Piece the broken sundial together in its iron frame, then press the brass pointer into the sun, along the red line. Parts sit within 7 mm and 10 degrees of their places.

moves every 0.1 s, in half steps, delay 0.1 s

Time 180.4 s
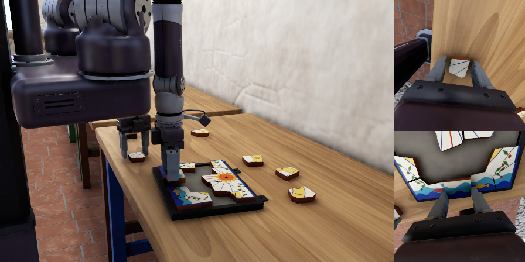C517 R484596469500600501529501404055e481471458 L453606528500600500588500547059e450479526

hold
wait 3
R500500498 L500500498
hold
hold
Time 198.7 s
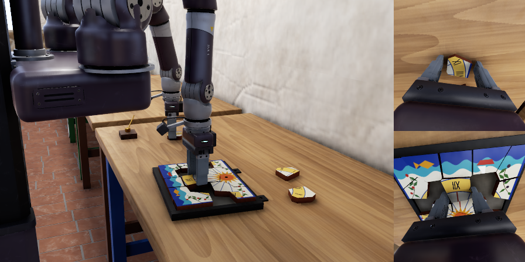C517 R502601474501600501464500593054e498475468 L478605583500600500489500599073e460486556

R498498500
hold
hold
R498498498500500500510 L498496498500500500469
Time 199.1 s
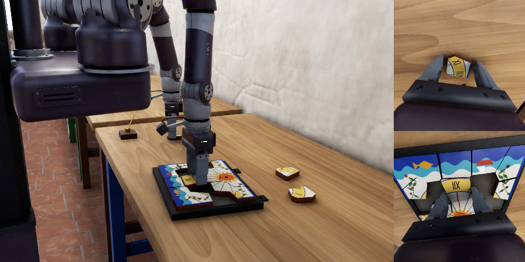C517 R502601474501600501464500593056e498475469 L478605583500600500489500599073e460486556

R498498498500500500503
hold
L500498498
hold
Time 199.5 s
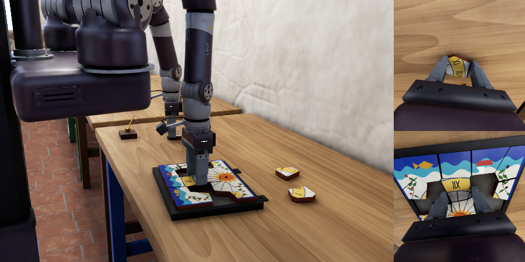C517 R502601474501600501464500593057e498475469 L478605583500600500489500599055e460486556

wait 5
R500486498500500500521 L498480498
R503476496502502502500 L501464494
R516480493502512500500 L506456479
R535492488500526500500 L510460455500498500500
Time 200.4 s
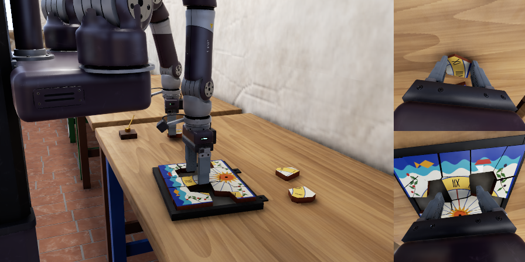C517 R503598474501600501467499594078e498472466 L478600582500600500489500599055e460480554

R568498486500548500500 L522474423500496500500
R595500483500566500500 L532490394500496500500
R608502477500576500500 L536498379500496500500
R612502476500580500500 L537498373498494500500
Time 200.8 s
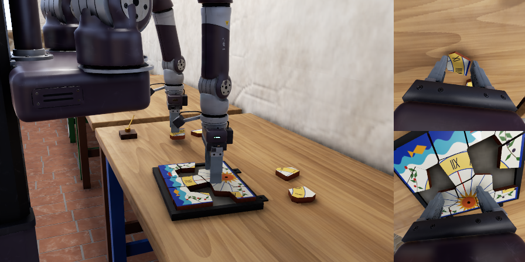C517 R521598471500600501510499600078e512472461 L484597562500600501486499599056e467474544

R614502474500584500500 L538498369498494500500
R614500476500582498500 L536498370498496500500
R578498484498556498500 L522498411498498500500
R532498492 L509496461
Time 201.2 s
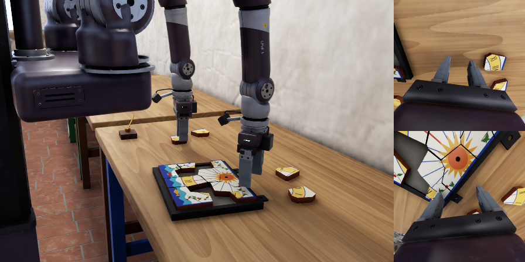C517 R542598467500600501557499582078e524475453 L491596539500600501483499599042e476472529

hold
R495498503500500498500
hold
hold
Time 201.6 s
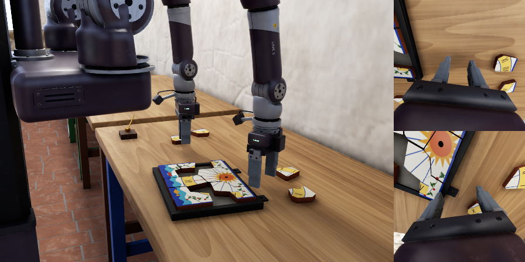C517 R543598467500600501560499580078e524475453 L492596538500600500482500598042e476471528

R501496496 L498498500500500500531
R510484492 L493500517500496500500
R523470488 L487504540500492500500
R542456479 L476512577500484500500
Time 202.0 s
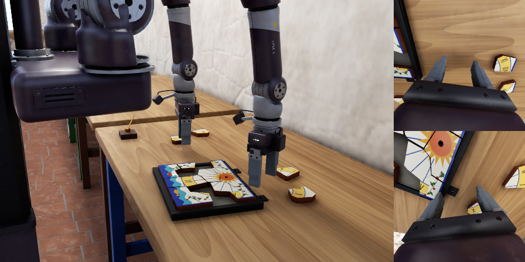C517 R545596465500600501560499580078e525473451 L491596540500600500481500598073e475472531

R558444470 L467516604500478500500
R563434467498500502500 L465512612502478500500
R558430470 L469508604502480500500
R541434475 L476508577502484500500
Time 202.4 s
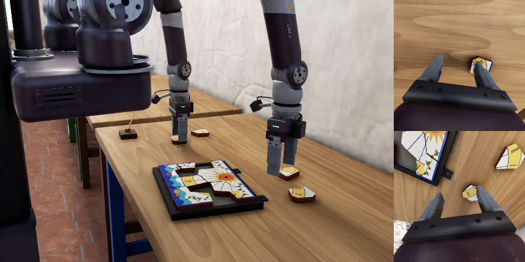C517 R557584460500600500560500580078e527464443 L485599561500600500467500594073e467477545

R525444484 L484510546502490500500
R512466492 L492514521
L497518506502498500500
L500518500
